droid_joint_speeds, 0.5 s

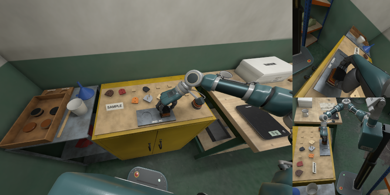R joints 91 44 -103 104 122 -59 -65, 441 -36 84, 0 0 -100, -38 92 0, 38, tips 15 20 124, 24 73 125, 6 73 125, -10 43 56, -22 42 51. Torso joints 742. Base. Head 12 51. Camera 129 12 558, 62 13 -78, 20 -98 0

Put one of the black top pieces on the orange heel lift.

[-0.02, -0.02, -0.01, -0.02, -0.02, 0.00, 0.01, 0.75, 0.000, 0.000, 0.000, 0.000, 0.000, 0.000, 0.000, 0.000, 0.000, 0.000, 0.000, 0.000, 0.000, 0.000, 0.000, 0.000, 0.000, 0.000, 0.000, 0.00, 0.00]
